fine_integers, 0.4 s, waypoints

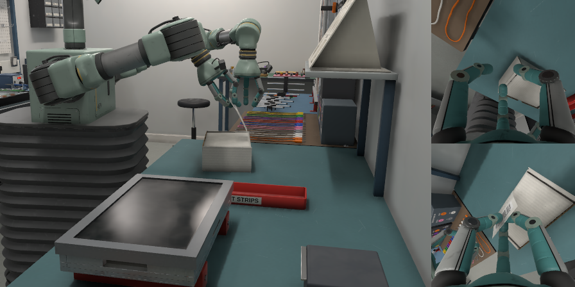R 502 28 193, 57 0 -82, -82 -6 -57, 1, tips 0 -9 146, 8 4 145, -5 4 146. L 550 195 169, 0 0 -100, 89 -46 0, 42, tips 0 29 147, 25 -14 147, -25 -15 147. Base. Camera 546 -1360 404, -6 97 -24, 100 7 1
50204,2780,19257,-19345,18210,-6061,52,0,-934,14553,794,430,14514,-505,395,14608,54960,19466,16931,-26856,-16269,21,4224,0,2944,14655,2524,-1444,14655,-2489,-1457,14662,0,0,0

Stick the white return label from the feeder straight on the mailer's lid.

50194,3125,16234,-19257,18343,-6103,0,0,-682,14447,533,348,14401,-91,32,14370,54955,19466,16932,-26856,-16269,30,4264,0,2961,14692,2510,-1464,14690,-2522,-1471,14672,-4,-15,2
